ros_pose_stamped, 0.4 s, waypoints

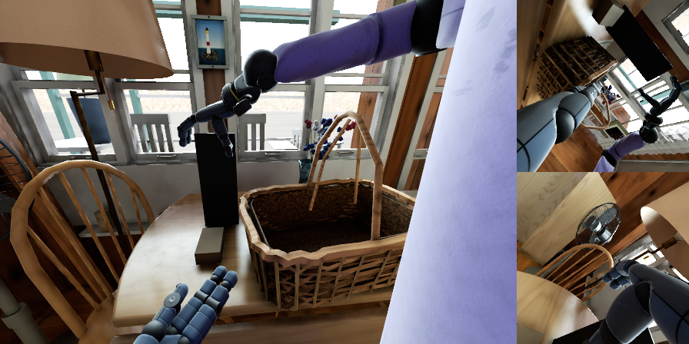R 562 -308 326, 29 -7 -96, 85 48 22, 83, tips 17 -16 102, 26 97 104, 7 97 104. L 346 -114 252, 15 -50 85, -13 84 52, 26, tips 51 -88 63, 26 -130 85, 7 -130 85. Head -50 20. Camera 208 -73 411, 60 -72 -34, -77 -64 0
right_pose: {position: {x: 0.5619, y: -0.3076, z: 0.3255}, orientation: {x: 0.507, y: 0.849, z: 0.047, w: 0.142}}
right_gripper: {position: 0.0826}
right_thumb: {thumb_x: 0.0169, thumb_y: -0.0158, thumb_z: 0.1019}
right_index: {index_x: 0.0263, index_y: 0.0966, index_z: 0.1041}
right_middle: {middle_x: 0.0072, middle_y: 0.0966, middle_z: 0.1041}
left_pose: {position: {x: 0.3458, y: -0.1135, z: 0.2515}, orientation: {x: 0.267, y: 0.056, z: 0.082, w: 0.959}}
left_gripper: {position: 0.0259}
left_thumb: {thumb_x: 0.0515, thumb_y: -0.0883, thumb_z: 0.0632}
left_index: {index_x: 0.0263, index_y: -0.1297, index_z: 0.0848}
left_middle: {middle_x: 0.0072, middle_y: -0.1297, middle_z: 0.0848}
head: {pan: -0.878, tilt: 0.349}

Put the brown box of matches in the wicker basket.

right_pose: {position: {x: 0.5838, y: -0.2957, z: 0.1751}, orientation: {x: 0.382, y: 0.912, z: -0.129, w: 0.074}}
right_gripper: {position: 0.0823}
right_thumb: {thumb_x: 0.0170, thumb_y: -0.0160, thumb_z: 0.1018}
right_index: {index_x: 0.0263, index_y: 0.0960, index_z: 0.1046}
right_middle: {middle_x: 0.0072, middle_y: 0.0960, middle_z: 0.1046}
left_pose: {position: {x: 0.3459, y: -0.1135, z: 0.2514}, orientation: {x: 0.267, y: 0.056, z: 0.082, w: 0.958}}
left_gripper: {position: 0.0254}
left_thumb: {thumb_x: 0.0511, thumb_y: -0.0885, thumb_z: 0.0633}
left_index: {index_x: 0.0263, index_y: -0.1299, index_z: 0.0845}
left_middle: {middle_x: 0.0072, middle_y: -0.1287, middle_z: 0.0847}
head: {pan: -0.878, tilt: 0.347}
